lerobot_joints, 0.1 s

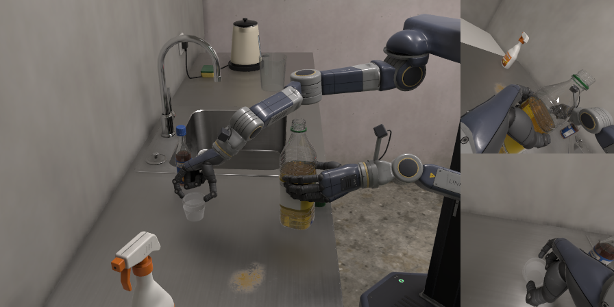R joints 27 85 -86 37 55 -51 86, 795 -318 59, 41 28 -87, 58 -82 0, 35, tips 17 13 114, 15 80 115, 6 45 63, -10 43 56, -22 42 50. L joints 20 61 -72 84 19 -26 122, 625 -112 163, 21 -96 -18, -98 -22 1, 74, tips 13 -4 124, 20 -93 125, 3 -93 125, -13 -93 122, -27 -89 109. Torso joints 554. Camera 1326 552 729, -53 -70 -47, -79 62 -4
{"right_j1.pos": 26.9, "right_j2.pos": 85.4, "right_j3.pos": -86.1, "right_j4.pos": 37.1, "right_j5.pos": 54.7, "right_j6.pos": -50.6, "right_j7.pos": 86.0, "right_grip.pos": 36, "right_thumb_x.pos": 16.9, "right_thumb_y.pos": 12.5, "right_thumb_z.pos": 113.9, "right_index_x.pos": 15.2, "right_index_y.pos": 79.9, "right_index_z.pos": 114.7, "right_middle_x.pos": 6.5, "right_middle_y.pos": 44.9, "right_middle_z.pos": 63.0, "right_ring_x.pos": -9.9, "right_ring_y.pos": 43.1, "right_ring_z.pos": 56.0, "right_little_x.pos": -22.0, "right_little_y.pos": 42.0, "right_little_z.pos": 50.5, "left_j1.pos": 19.8, "left_j2.pos": 60.6, "left_j3.pos": -72.2, "left_j4.pos": 84.5, "left_j5.pos": 19.3, "left_j6.pos": -26.4, "left_j7.pos": 122.2, "left_grip.pos": 77, "left_thumb_x.pos": 13.3, "left_thumb_y.pos": -4.1, "left_thumb_z.pos": 124.2, "left_index_x.pos": 19.8, "left_index_y.pos": -92.8, "left_index_z.pos": 125.3, "left_middle_x.pos": 3.0, "left_middle_y.pos": -93.1, "left_middle_z.pos": 125.3, "left_ring_x.pos": -12.9, "left_ring_y.pos": -92.5, "left_ring_z.pos": 121.7, "left_little_x.pos": -27.2, "left_little_y.pos": -89.5, "left_little_z.pos": 109.1, "t1.pos": 554.5}

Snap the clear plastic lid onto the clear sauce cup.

{"right_j1.pos": 26.9, "right_j2.pos": 84.6, "right_j3.pos": -86.5, "right_j4.pos": 37.1, "right_j5.pos": 53.8, "right_j6.pos": -49.7, "right_j7.pos": 87.0, "right_grip.pos": 21, "right_thumb_x.pos": 17.1, "right_thumb_y.pos": 19.3, "right_thumb_z.pos": 113.1, "right_index_x.pos": 15.9, "right_index_y.pos": 73.6, "right_index_z.pos": 113.3, "right_middle_x.pos": 6.5, "right_middle_y.pos": 44.9, "right_middle_z.pos": 62.9, "right_ring_x.pos": -10.1, "right_ring_y.pos": 42.9, "right_ring_z.pos": 55.9, "right_little_x.pos": -21.6, "right_little_y.pos": 42.1, "right_little_z.pos": 50.4, "left_j1.pos": 26.9, "left_j2.pos": 62.8, "left_j3.pos": -79.2, "left_j4.pos": 86.8, "left_j5.pos": 27.9, "left_j6.pos": -19.4, "left_j7.pos": 117.9, "left_grip.pos": 61, "left_thumb_x.pos": 18.5, "left_thumb_y.pos": -47.1, "left_thumb_z.pos": 116.8, "left_index_x.pos": 19.9, "left_index_y.pos": -66.0, "left_index_z.pos": 123.6, "left_middle_x.pos": 3.9, "left_middle_y.pos": -79.3, "left_middle_z.pos": 123.5, "left_ring_x.pos": -12.3, "left_ring_y.pos": -85.9, "left_ring_z.pos": 121.8, "left_little_x.pos": -28.2, "left_little_y.pos": -88.5, "left_little_z.pos": 109.1, "t1.pos": 557.0}
